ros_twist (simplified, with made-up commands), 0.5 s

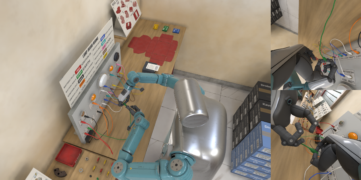R 484 -169 201, 0 0 -100, 51 86 0, 0, tips 18 36 105, 19 56 107, 6 44 63. L 437 -143 245, 87 -50 0, 35 61 71, 13, tips 18 -27 107, 18 -66 107, 6 -44 74. Base. Camera 157 573 1329, 20 -61 -77, -95 -32 0

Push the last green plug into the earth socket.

right_twist: {linear: {x: 0.000, y: 0.000, z: 0.000}, angular: {x: 0.00, y: 0.00, z: 0.00}}
right_gripper: {position: 0.000}
right_thumb: {thumb_x: 0.000, thumb_y: 0.000, thumb_z: 0.000}
right_index: {index_x: 0.000, index_y: 0.000, index_z: 0.000}
right_middle: {middle_x: 0.000, middle_y: 0.000, middle_z: 0.000}
left_twist: {linear: {x: 0.020, y: -0.015, z: -0.025}, angular: {x: -0.02, y: -0.03, z: 0.03}}
left_gripper: {position: 0.013}
left_thumb: {thumb_x: 0.000, thumb_y: 0.000, thumb_z: 0.000}
left_index: {index_x: 0.000, index_y: 0.000, index_z: 0.000}
left_middle: {middle_x: 0.000, middle_y: 0.000, middle_z: 0.000}
cmd_vel: {linear: {x: 0.000, y: 0.000}, angular: {z: 0.000}}
